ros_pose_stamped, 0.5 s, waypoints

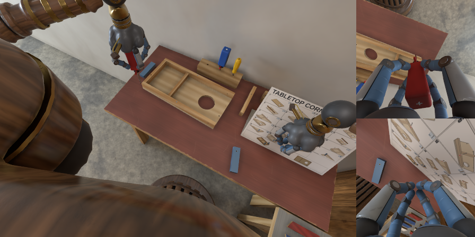R 494 -307 158, 0 0 -100, -16 -99 0, 11, tips 0 -15 179, 16 0 179, 0 15 179, -16 0 179. L 509 414 334, 2 3 -100, -85 53 0, 47, tips 0 32 178, 27 -5 176, -8 -35 178, -40 5 179. Base. Camera 95 26 877, 41 18 -90, 41 -91 0
right_pose: {position: {x: 0.4938, y: -0.3070, z: 0.1585}, orientation: {x: 0.997, y: -0.078, z: 0.000, w: 0.001}}
right_gripper: {position: 0.0112}
right_thumb: {thumb_x: 0.0000, thumb_y: -0.0155, thumb_z: 0.1791}
right_index: {index_x: 0.0157, index_y: -0.0003, index_z: 0.1791}
right_middle: {middle_x: 0.0002, middle_y: 0.0153, middle_z: 0.1789}
right_ring: {ring_x: -0.0157, ring_y: 0.0002, ring_z: 0.1788}
left_pose: {position: {x: 0.5093, y: 0.4140, z: 0.3337}, orientation: {x: -0.485, y: 0.874, z: 0.008, w: 0.014}}
left_gripper: {position: 0.0468}
left_thumb: {thumb_x: 0.0000, thumb_y: 0.0317, thumb_z: 0.1777}
left_index: {index_x: 0.0270, index_y: -0.0052, index_z: 0.1764}
left_middle: {middle_x: -0.0082, middle_y: -0.0347, middle_z: 0.1779}
left_ring: {ring_x: -0.0401, ring_y: 0.0047, ring_z: 0.1786}
base: {forward: 0.0000, left: 0.0000, turn_left: 0.000}

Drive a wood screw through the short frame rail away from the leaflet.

right_pose: {position: {x: 0.4929, y: -0.3080, z: 0.1586}, orientation: {x: 0.997, y: -0.078, z: 0.000, w: 0.000}}
right_gripper: {position: 0.0108}
right_thumb: {thumb_x: 0.0000, thumb_y: -0.0153, thumb_z: 0.1784}
right_index: {index_x: 0.0156, index_y: -0.0003, index_z: 0.1791}
right_middle: {middle_x: 0.0002, middle_y: 0.0149, middle_z: 0.1782}
right_ring: {ring_x: -0.0158, ring_y: 0.0004, ring_z: 0.1791}
left_pose: {position: {x: 0.5085, y: 0.4133, z: 0.3352}, orientation: {x: -0.485, y: 0.874, z: 0.007, w: 0.016}}
left_gripper: {position: 0.0317}
left_thumb: {thumb_x: 0.0000, thumb_y: 0.0087, thumb_z: 0.1657}
left_index: {index_x: 0.0010, index_y: 0.0040, index_z: 0.1614}
left_middle: {middle_x: -0.0142, middle_y: -0.0006, middle_z: 0.1589}
left_ring: {ring_x: 0.0059, ring_y: -0.0052, ring_z: 0.1487}
base: {forward: -0.0278, left: -0.0660, turn_left: -0.251}
